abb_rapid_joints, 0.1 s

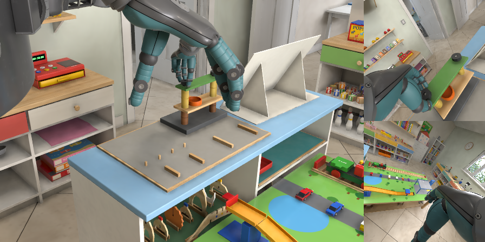R joints 36 124 -13 133 108 -58 34, 388 -361 485, 0 0 -100, 100 0 0, 96, tips 15 -12 123, 21 106 124, 4 106 125, -13 107 122. L joints 86 68 -103 103 64 -105 146, 461 469 193, 0 1 -100, 34 -94 -1, 34, tips 15 -22 124, 24 -71 125, 6 -71 125, -10 -40 66. Torso joints 488. Base. Camera 351 -829 682, 7 89 -44, 100 -7 1
T_ROB_R: MoveAbsJ [35.7,123.6,-12.8,132.8,108.3,-58.2,33.9], vmax, fine, tool0;
T_ROB_R: g_MoveTo 96.0;
T_ROB_R: Set_thumb [14.9,-12.0,123.1];
T_ROB_R: Set_index [21.1,105.6,124.2];
T_ROB_R: Set_middle [4.0,106.3,125.3];
T_ROB_R: Set_ring [-12.5,106.7,121.6];
T_ROB_L: MoveAbsJ [86.3,67.7,-102.9,102.6,64.0,-105.5,146.0], vmax, fine, tool0;
T_ROB_L: g_MoveTo 33.9;
T_ROB_L: Set_thumb [15.2,-22.3,124.2];
T_ROB_L: Set_index [24.0,-71.3,125.4];
T_ROB_L: Set_middle [5.8,-71.0,125.3];
T_ROB_L: Set_ring [-10.0,-40.4,65.8];
Set_torso [488.0];
Set_base [0.0,0.0,0.0];

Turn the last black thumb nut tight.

T_ROB_R: MoveAbsJ [35.8,123.6,-12.9,132.8,108.4,-58.2,33.9], vmax, fine, tool0;
T_ROB_L: MoveAbsJ [87.2,67.7,-104.2,102.8,64.1,-105.0,145.6], vmax, fine, tool0;
T_ROB_L: g_MoveTo 32.4;
T_ROB_L: Set_thumb [15.2,-24.7,124.3];
T_ROB_L: Set_index [24.0,-68.9,125.4];
T_ROB_L: Set_middle [5.8,-68.5,125.2];
T_ROB_L: Set_ring [-10.0,-40.2,65.5];
